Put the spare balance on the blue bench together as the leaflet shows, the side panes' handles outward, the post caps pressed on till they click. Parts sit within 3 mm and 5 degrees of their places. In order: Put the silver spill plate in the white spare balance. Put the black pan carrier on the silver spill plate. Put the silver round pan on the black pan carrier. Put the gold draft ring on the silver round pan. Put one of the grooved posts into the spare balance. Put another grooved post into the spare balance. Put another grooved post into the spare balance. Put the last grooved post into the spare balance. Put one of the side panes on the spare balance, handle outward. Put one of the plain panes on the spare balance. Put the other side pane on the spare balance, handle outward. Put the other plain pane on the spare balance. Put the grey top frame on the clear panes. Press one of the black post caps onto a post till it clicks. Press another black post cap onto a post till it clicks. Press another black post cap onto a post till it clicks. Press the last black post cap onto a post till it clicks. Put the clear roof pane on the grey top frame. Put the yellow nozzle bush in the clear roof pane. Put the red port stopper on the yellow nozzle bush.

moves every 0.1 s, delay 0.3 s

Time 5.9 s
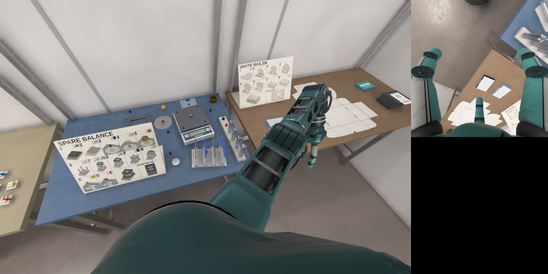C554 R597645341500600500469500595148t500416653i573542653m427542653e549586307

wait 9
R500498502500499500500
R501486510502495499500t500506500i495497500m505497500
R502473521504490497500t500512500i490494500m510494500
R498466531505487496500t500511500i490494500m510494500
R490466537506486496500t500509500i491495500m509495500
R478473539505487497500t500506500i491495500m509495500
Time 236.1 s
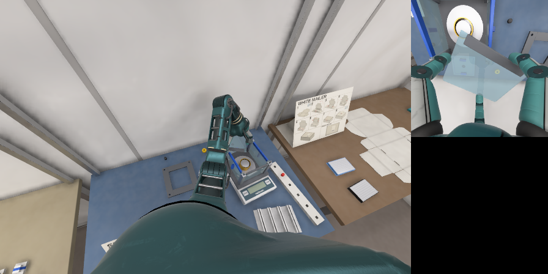C554 R537661360500600500401500511120t500433654i560534653m440534653e506625302

R517500494
hold
hold
hold
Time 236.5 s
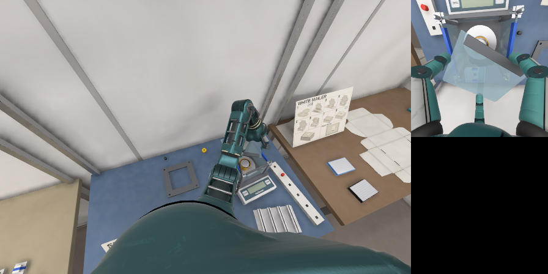C554 R551662355500600500401500515120t500433654i560534653m440534653e514626299

hold
hold
B495500503
B486500507
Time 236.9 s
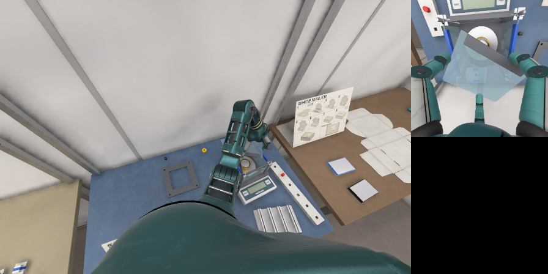C554 R553662355500600500401500516120t500433654i560534653m440534653e515626298

B476500511
B467500515
Rm528486500 B458499520
Rm528486500 B450499525
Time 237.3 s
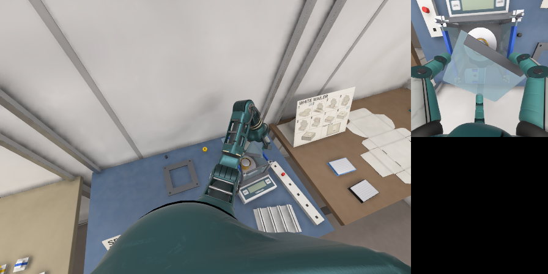C554 R553662354501600500401501516120t500433654i560534653m440534653e515626298

Rm528486500 B443499527
R500499499m528486500 B437498529
Rm528486500 B433498532
Rm528486500 B431498532
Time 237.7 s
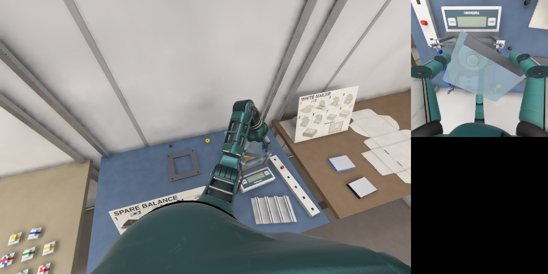C554 R553662355501600500401501516120t500433654i560534653m440534653e515626301

Ri472484500m528486500 B430498533
Rm528486500 B431498534
R500500501m528486500 B432498533
Rm528486500 B436498531
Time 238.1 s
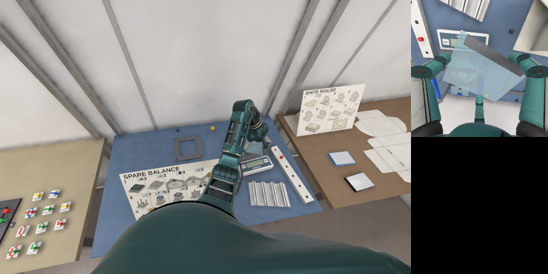C554 R553661355501600500401501516120t500433654i560534653m440534653e515626298

Rm528486500 B440498528
Rm528486500 B446499525
Rt500510501m528486500 B453499521
Rm528486500 B462499519
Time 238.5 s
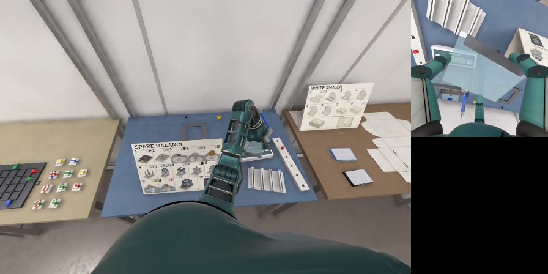C554 R553661355500600500401500516120t500433654i560534653m440535653e515626299

R501501502m528486500 B471499514
Rm528486500 B481499508
Rm528486500 B490500503
Rm528486500
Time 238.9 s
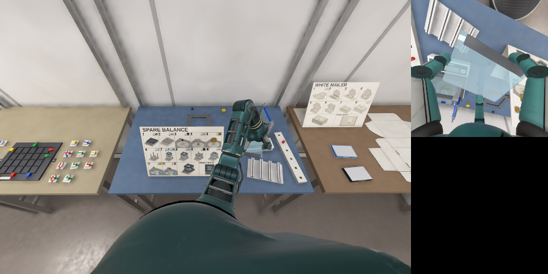C554 R552661355500600500401500516120t500433654i560534653m440535653e515626301

Rm528486500
R499500501m528486500
Rm528486500
Rm528486500
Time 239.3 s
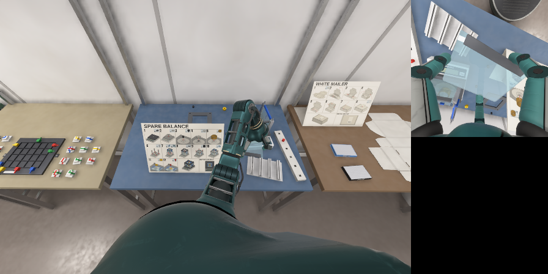C554 R553661355500600500401500516120t500433654i560534653m440535653e515626299

Rm528486500
Rm528486500
Rm528486500
Rm528486500
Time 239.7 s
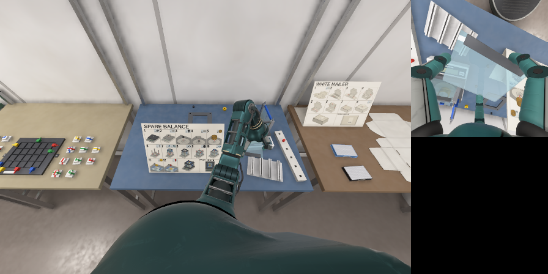C554 R553661355500600500401500516120t500433654i560534653m440535653e515626299

Rm528485500
R500500499m528485500
R500505499m528485500e500506500
R500513500m528485500e500514500
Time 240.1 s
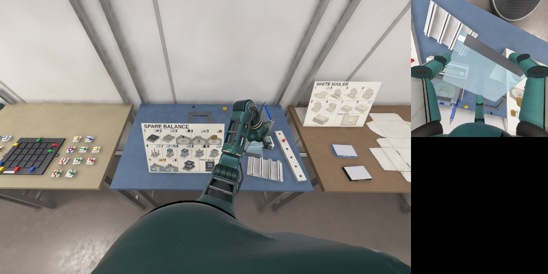C554 R553661355500600500401500516120t500433654i560534653m440535653e515626298

R500521500m528485500e500520500
R500526501m528485500e500522499
R500525500m528485500e500522499
R500522500m528485500e500521500
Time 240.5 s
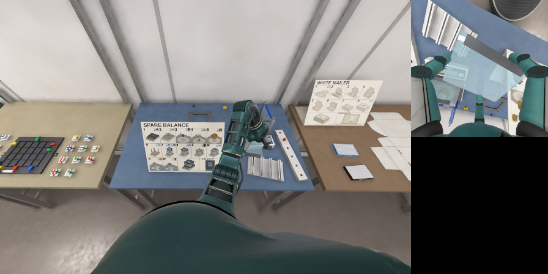C554 R553662355500600500401500516120t500433654i560534653m440535653e515625299

R500520500m528485500e500521500
R500521500m528485500e500521500
R500520500m528485500e500521500
R500518500m528485500e500521501
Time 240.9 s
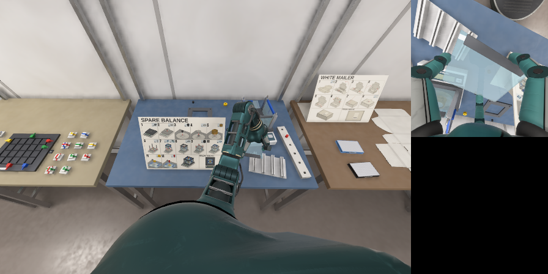C554 R553663355500600500401500516120t500433654i560534653m440535653e515625298

R500512500m528485500e500518502
Rm528485500
Rm528485500
Rm528485500
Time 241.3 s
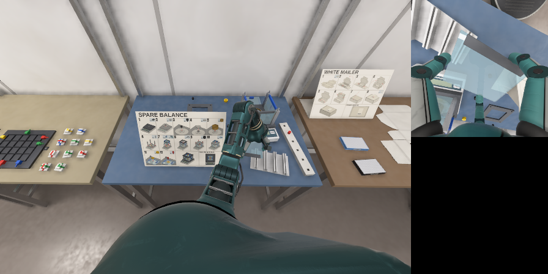C554 R553662355500600500401500516120t500433654i560534653m440534653e515625298

R499501499m528485500
Rm528485500
R499502497m528485500
R498507484500498500500m528485500
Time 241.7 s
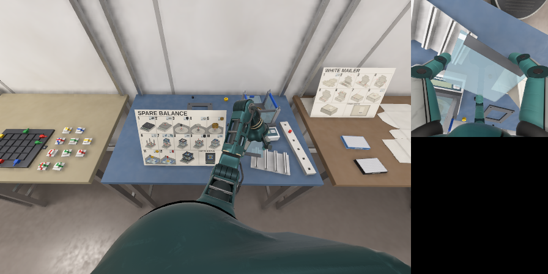C554 R553661355500600500401500516120t500433654i560534653m440535653e515626299

R497514469500496500500m528485500
R494520459500494500500m528485500
R492524456500494500500m528485500
R487528458500494501500m528485500
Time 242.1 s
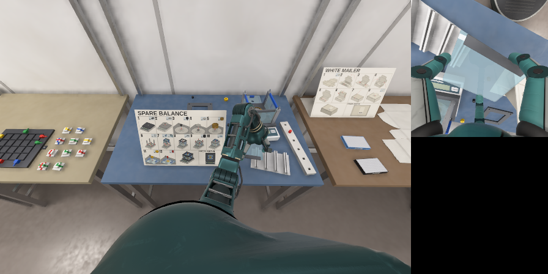C554 R552663350500600500401500514120t500433654i560534653m440535653e514628296

R483530465499494501500m528485500
R483528475499495500500m528485500
R486523485500496500500m528485500
R492513494m528485500
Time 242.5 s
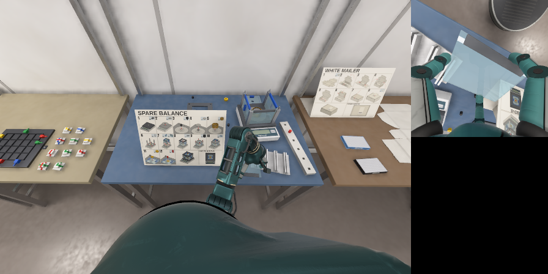C554 R548674333500600501400500505120t500433654i560534653m440534653e510640278

Rm528485500
Rm528485500
Rm528485500
Rm528485500
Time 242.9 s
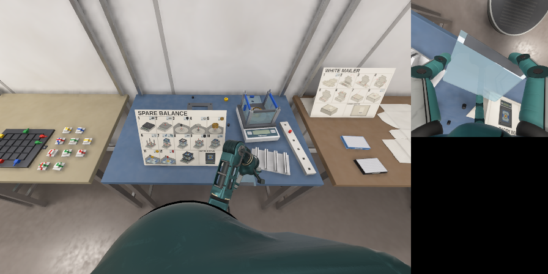C554 R543682327500600500400500500120t500433654i560534653m440535653e505645268

Rm528485500
Rm528485500
Rm528485500
R500502500i472483500m529485500
R500509500m529485500
R499516500499500500500m529485500
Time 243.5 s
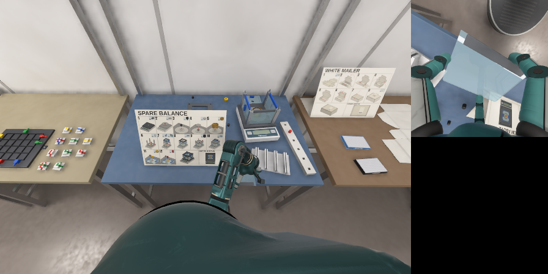C554 R543682327500600500400500500120t500433654i560534653m440535653e505644268

R499518500m529485500
R499516500m529485500
R499513499i472483500m529485500
R500510500i472483500m529485500
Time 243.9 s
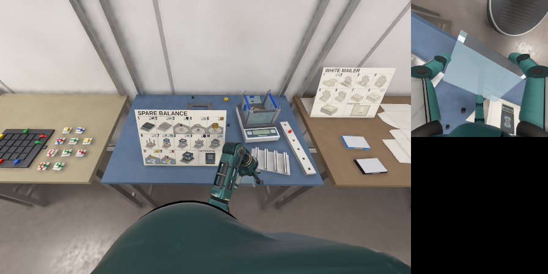C554 R543687327500600499400500500120t500433654i560534653m440534653e505645267

R500505500i472483500m529485500
Ri472483500m529485500
Ri472483500m529485500
R500501500500500500500i472483500m529485500
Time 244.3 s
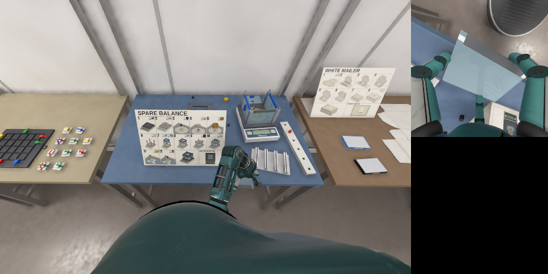C554 R543691327500600499400500500120t500433654i559534653m440534653e504645266

Ri472483500m529485500
hold
Rt500507501i480488502m520489502
R500501500t500502500i494497501m506497501
Rt500499500i501500500m499500500
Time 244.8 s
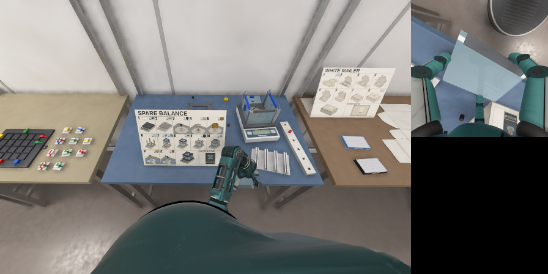C554 R543692327500600500400500500120t500433654i559534653m440534653e504645266

Rt500499500m499501500
R500501500t500498500i501501500m499501500
Rt500497500i501501500m499501500
Rt500492500i505503500m495503500
Rt500485499i510506500m489506500
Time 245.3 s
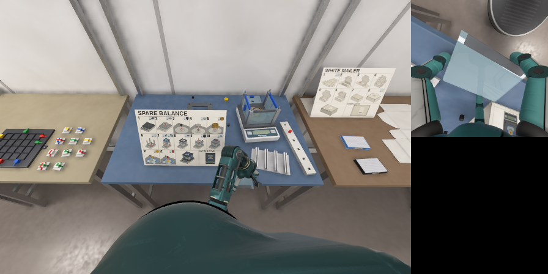C554 R543692327500600500400500500124t500431654i562536652m438536652e504645266

Rt500486498i508505500m488507499
Rt500489497i504502500m493504499
Rm499501500
Rt500501500m502499501
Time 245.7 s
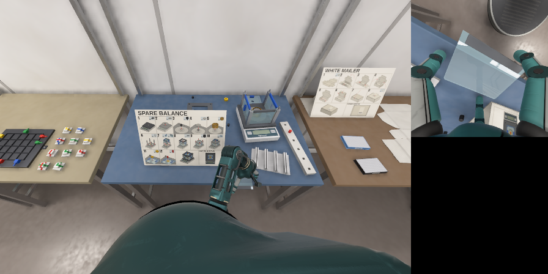C554 R543692327500600500400500500145t500419653i570540652m430541652e504645266

Rt500504501
Rt500505501m502499500
Rt500503501m502499500
Rm502499500
Rt500505501i494497502m506497502
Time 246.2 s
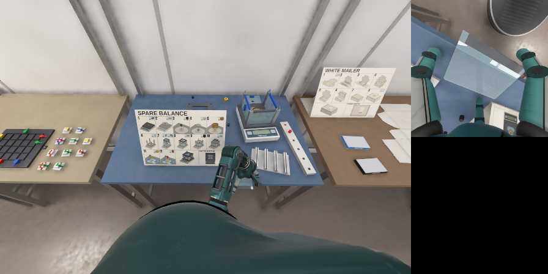C554 R543692327500600500400500500148t500416652i572541652m427542652e504645266

Rt500509502i489494503m510494504
R500498500
R500488500t500502501i497498501m505497502
R500478500t500498500i502501500m501500500
R500474500t500493498i509505497m493504497
R500477500t500494498
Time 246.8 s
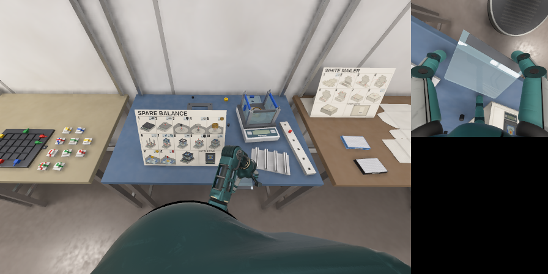C554 R543692327500600500400500500136t500423654i564537655m432539654e504645266

R500486500
hold
hold
hold
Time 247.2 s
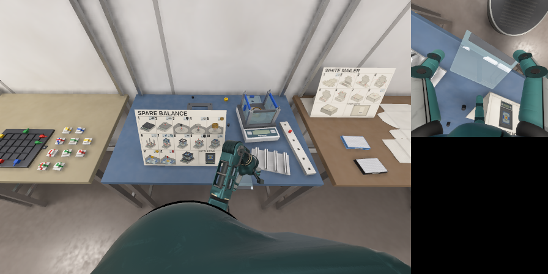C554 R543682327500600500400500500143t500419653i569540653m431540653e505644268

hold
R500500500501502501500t500501500i499499500
R500498499507510504500t500508500i494497500m505497500
R500496498514519508500t500513500i490494500m510494500
R500495496518525511500t500511500i490494500m510494500
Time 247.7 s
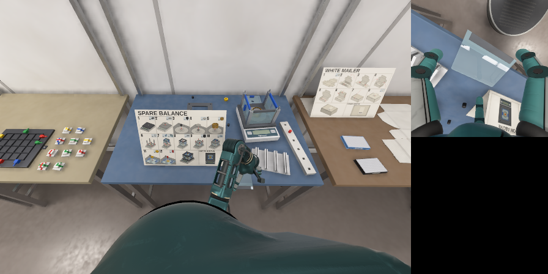C554 R543681327500600500400500501147t500418652i571541652m430541653e505644268

R501494496519529513500t500508500i490494500m509495500
R500493496519531514500i490494500m509495500
R500493496519531514500t500504500i489494500m510494500
R499492496518531514500t500505500i490494500m510494500
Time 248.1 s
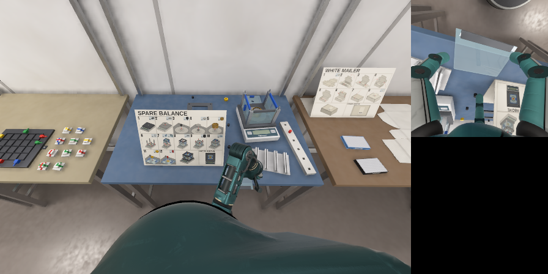C554 R543679327491597522405484528122t500431652i560535652m440535653e506645265

R499491495517532514500t500508500i489494500m510494500
R499490495517532514500t500509500i489494500m510494500
R499490494517532515500t500509500i490494500m510494500
R499490494516531516500t500508500i490494500m510494500
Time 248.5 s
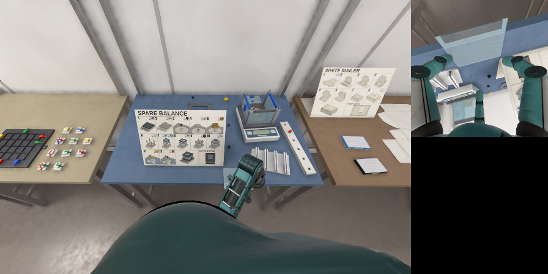C554 R543675326489584553432455558100t500437652i548527652m451528653e505647257

R498490494515531517500t500508500i490494500m511494500
R498492493514530520500t500510500i490494500m511494500
R499494492514529522500t500512500i490494500m511494500
R499498492512528525500t500512500i496497500m505497500
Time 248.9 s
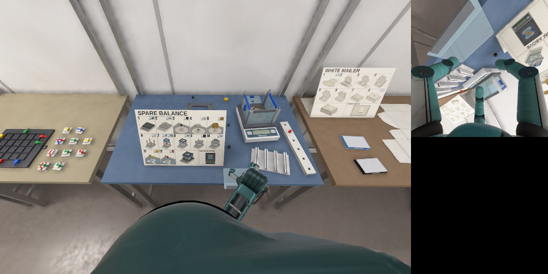C554 R543670324502568574476429566074t500448653i535520653m463521653e500648249

R498501491511526527500t500512500i495497500m505497500
R498505491510523529500t500512500m504498500
R498508491510521531500t500502500i496497499m505497499
R498510491509520533500t500507498i489494496m512493496
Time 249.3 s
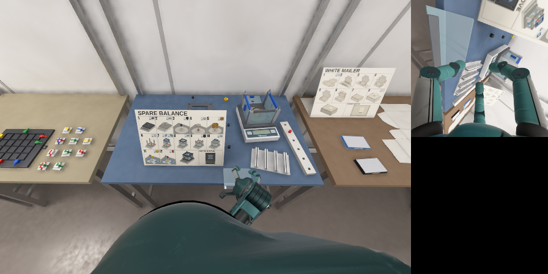C554 R542668321515556582529419551049t500462653i526515653m473515653e495648242

R498511490508519533500t500504500i500500501m501500500
R498512490508518533500t500507498i495497498m506497498
R499512490509517534500t500501501i505503502m495503502
R499512490509516534500
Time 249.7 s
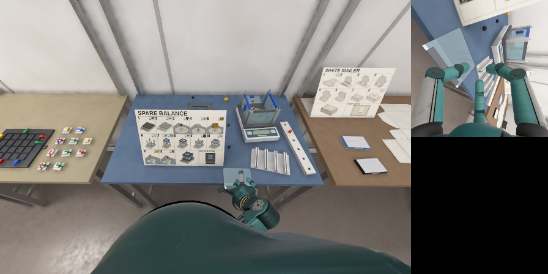C554 R541671317516552584575438524031t500471652i518511651m482510651e491648240

R499512490509516534500
R499512490509516534500
R500513490510515535500
R500513490510514535500
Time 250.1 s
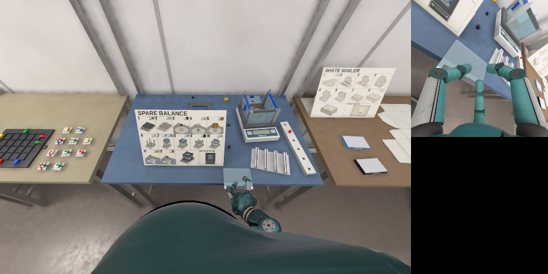C554 R541676313513549586597476499033t500474652i521512652m479512652e489648241

R501513491509513535500
R501514491509513535500
R500514492509512535500
R500514494509511536500
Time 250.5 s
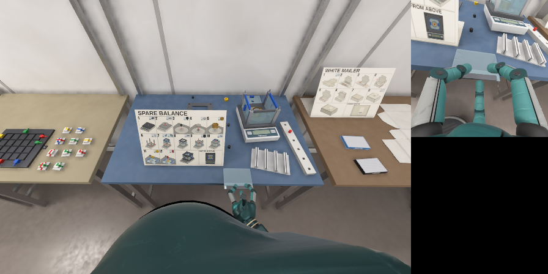C554 R540682309508542590590535476036t500474653i523513653m478513653e488648242

R500515496509510536500
R500515499509510536500
R500515501508509536500
R500512502507507531500
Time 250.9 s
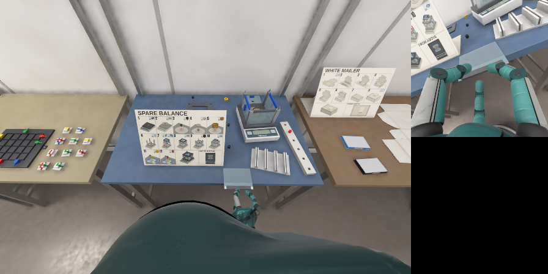C554 R541687306504532595554579471036t500474653i523513653m478513653e491648243

R500510502505505524500
R500505501503503513500
R500502501
hold
